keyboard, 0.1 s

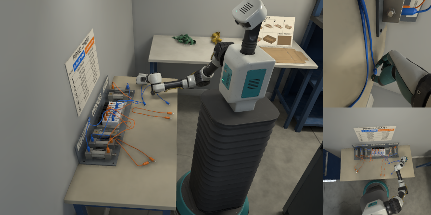R -128 993 1577, 1 60 80, -100 0 1, 14, tips 14 27 125, 15 69 126, 6 43 74, -10 40 66, -21 39 60. Base. Camera 1864, 1 61 79, 100 -2 0

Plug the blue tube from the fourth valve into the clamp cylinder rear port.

> r1 x7 thumb 0 6 0 index 0 -5 0
